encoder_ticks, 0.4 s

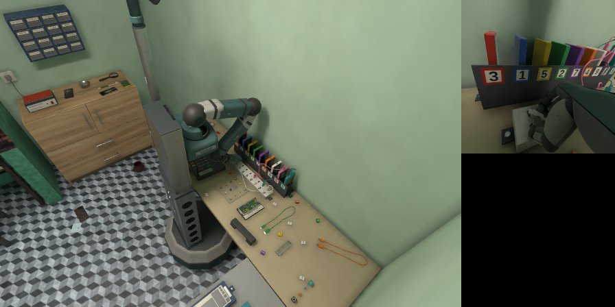R joints 2 94 133 -94 44, 323 23 28, 31 41 -86, 81 -59 1, 0, tips 17 35 105, 19 55 107, 7 45 63. Torso joints 806. Base. Camera -286 -880 1249, 37 58 -73, 85 -52 1
2076,3120,3561,977,2548,0,17,35,105,19,55,107,7,45,63,806,0,0,2048

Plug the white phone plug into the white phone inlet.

2075,3218,3500,831,2728,0,19,48,98,22,39,97,7,44,63,806,0,0,2048
